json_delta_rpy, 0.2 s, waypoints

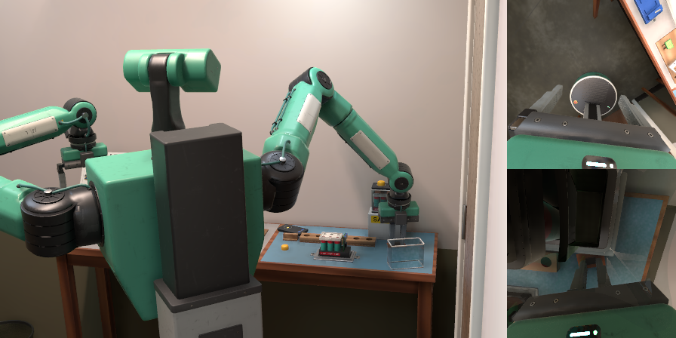R 306 -753 18, 12 -6 -99, -42 -91 0, 18. L 463 107 280, 0 0 -100, 0 -100 0, 110. Camera -1248 378 806, 88 -38 -28, -41 -91 -5

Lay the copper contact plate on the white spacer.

{"right": {"position": {"x": 0.6, "y": 0.1, "z": 1.6}, "grip": 0.00}, "left": {"position": {"x": 0.0, "y": -0.2, "z": 0.0}, "rotation": {"roll": 0.0, "pitch": 0.0, "yaw": 0.1}}}
